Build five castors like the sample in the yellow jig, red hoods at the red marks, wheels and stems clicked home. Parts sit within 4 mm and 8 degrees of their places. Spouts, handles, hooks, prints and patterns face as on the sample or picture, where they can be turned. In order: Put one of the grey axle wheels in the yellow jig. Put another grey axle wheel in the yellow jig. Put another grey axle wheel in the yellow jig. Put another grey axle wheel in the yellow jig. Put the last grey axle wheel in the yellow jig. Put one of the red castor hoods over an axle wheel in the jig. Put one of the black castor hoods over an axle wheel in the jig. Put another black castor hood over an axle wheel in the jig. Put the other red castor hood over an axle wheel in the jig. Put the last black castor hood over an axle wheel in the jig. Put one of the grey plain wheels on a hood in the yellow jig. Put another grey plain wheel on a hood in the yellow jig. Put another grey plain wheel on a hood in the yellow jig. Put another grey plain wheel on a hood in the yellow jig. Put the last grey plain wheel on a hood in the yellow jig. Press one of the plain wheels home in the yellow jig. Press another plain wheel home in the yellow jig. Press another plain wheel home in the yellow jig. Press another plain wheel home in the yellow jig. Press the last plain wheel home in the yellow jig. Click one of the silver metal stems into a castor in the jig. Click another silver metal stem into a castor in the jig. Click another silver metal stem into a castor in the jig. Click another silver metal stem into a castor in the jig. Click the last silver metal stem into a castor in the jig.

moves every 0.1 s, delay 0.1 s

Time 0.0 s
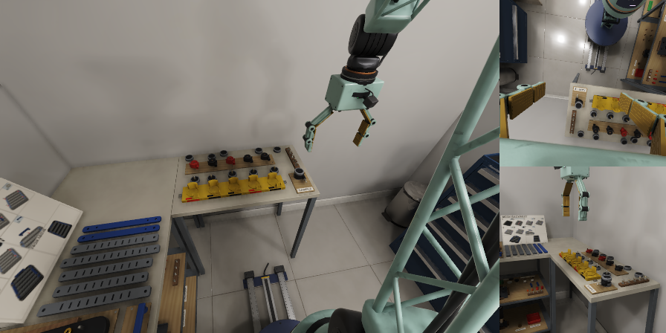C542 R573606392500600500401500483176e557447302

hold
B495500500
B483500500
B467500500
B456500500
B451500500
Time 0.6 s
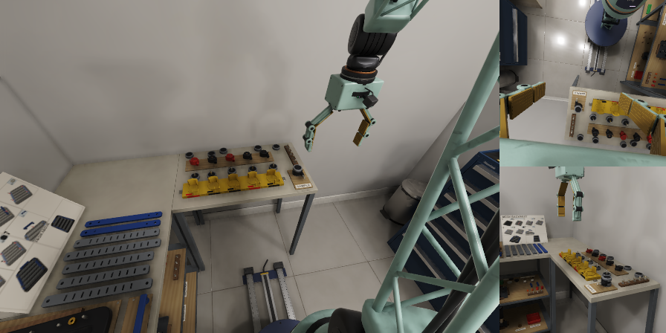C542 R573606393500600499401500483176e557447305

B456500500
B467500500
B484500500
hold
hold
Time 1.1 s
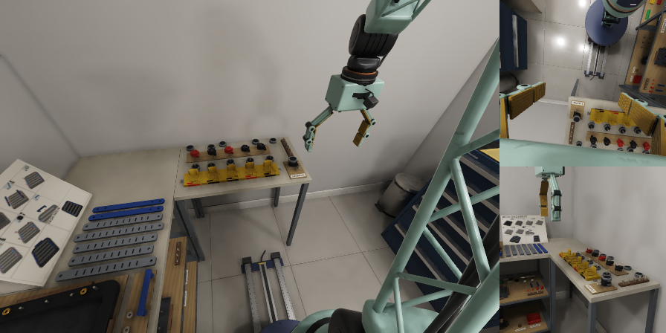C542 R573606393500600501401500483176e557447302

hold
hold
hold
R497505507500500500460
R492511515500500500460
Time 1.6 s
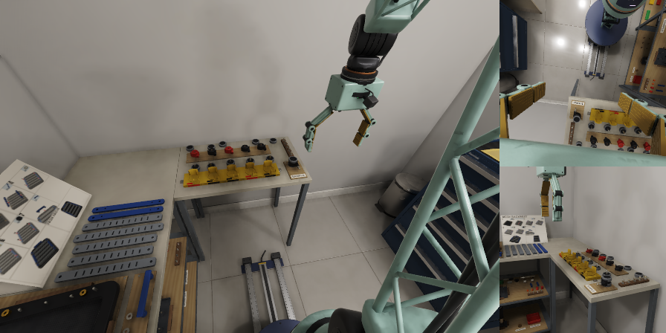C542 R573607393500600500401500483176e557447302

R486520526500500500460
R482527534500500500460
R480530539500500500460
R479532542501499500460
R479531541502499501460
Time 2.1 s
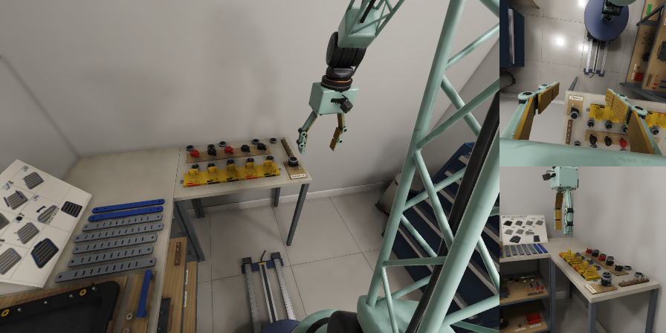C542 R565619408501600498401500483114e556454319

R479531541502499501460
R479531541502500501468
R478531541502500500500
R479532541
R479532542502499501500
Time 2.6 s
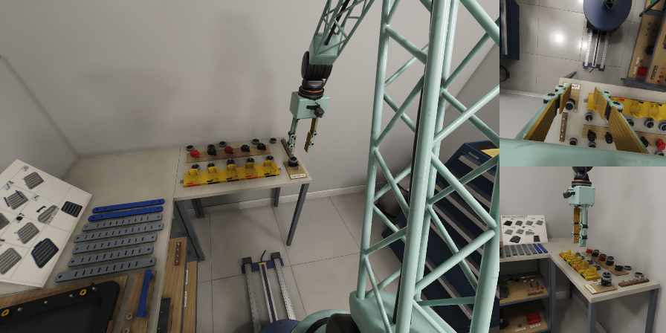C542 R554635430501600498402500482061e551468343

R479531542
R479531542
R478531541
R479532541503499500500
R478531541
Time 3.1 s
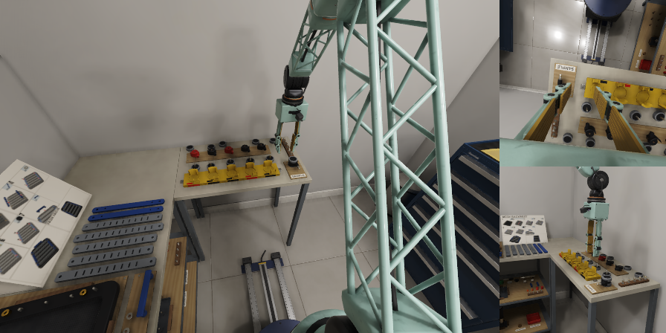C542 R543651451500600497402500481061e545485364

R479531542
R479532542
R481533539
R484532532
R488530524503499501500
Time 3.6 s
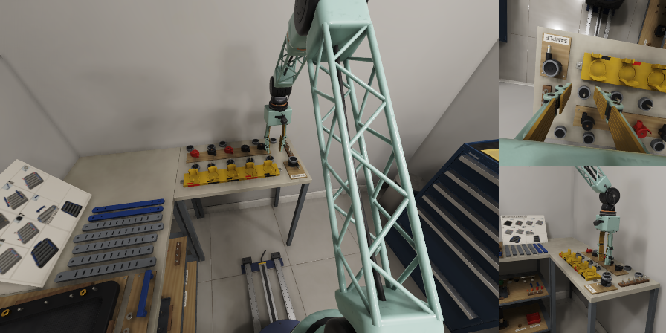C542 R531669473501600497402500481061e538509384

R493524514
R497516507
R500507503
hold
R501500500
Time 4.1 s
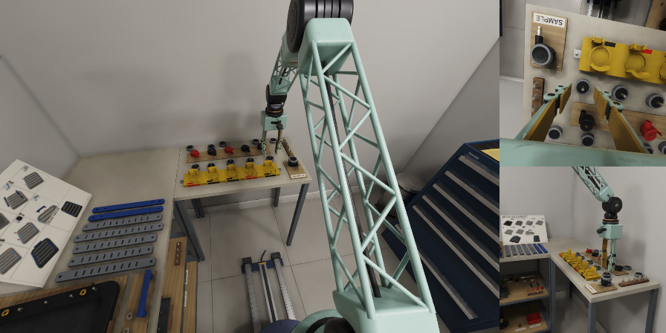C542 R529677477500600499402500480061e536515388

hold
R500501500
R500506499500501500500
R499513499500502500500
R499520499500503500500
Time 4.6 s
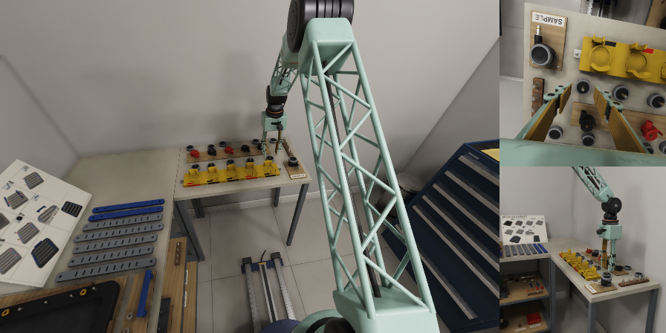C542 R529679477500600500402500481061e536516389

R500521500
R500517500
R500511500
R500504500
hold
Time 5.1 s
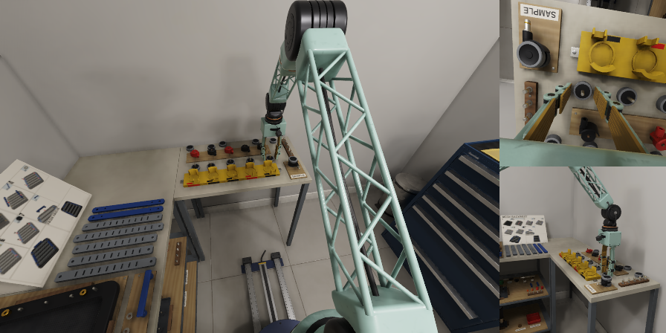C542 R529687477500600500401500483061e536520392

hold
hold
R500500500500500500460
R500500500500500500460
R500500500500500500460
R500500500500500500460
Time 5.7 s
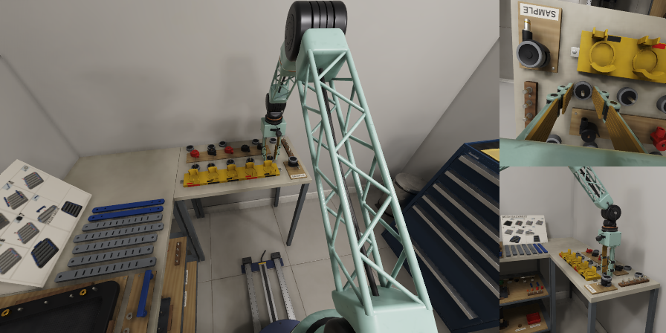C542 R529687477500600500401500483049e536520392

R500500500500500500490
R500500500500500500490
R500495500500500500490
R500487500
R500473498
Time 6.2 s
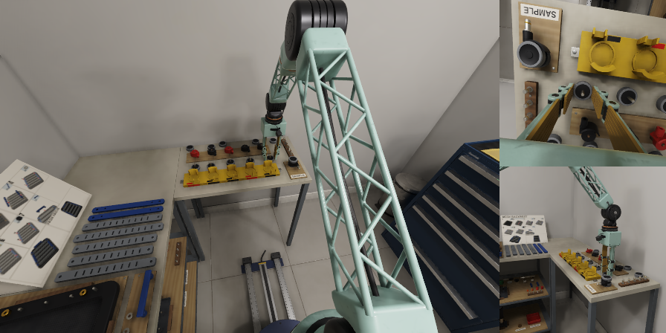C542 R529685477500600500401500483048e536519391

R499460496
R498457487
R496464474
R495478460
R494489451
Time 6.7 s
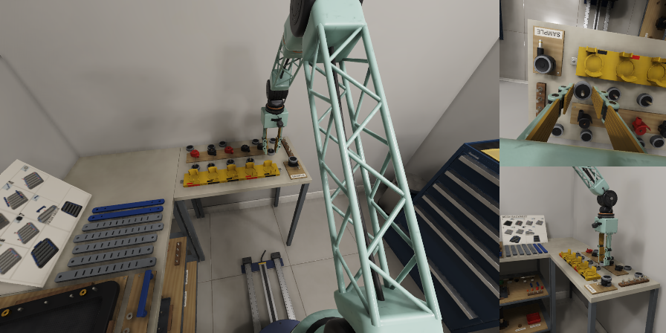C542 R528668469500600501401500483048e536506382

R494501452
R494510460
R496520475
R498528492
R499529503
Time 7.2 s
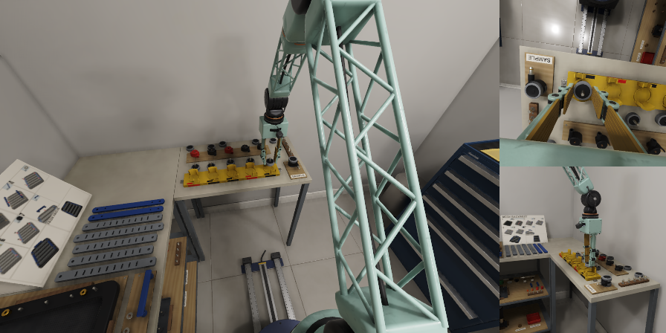C542 R526671450500600501401500483048e534495374

R499523506
R500512504
hold
hold
hold
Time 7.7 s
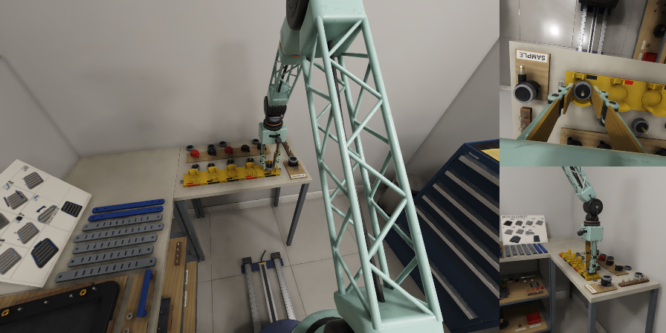C542 R526680452500600500401500483048e534502379

hold
R499503501
R499505502
R500506502
R500505501
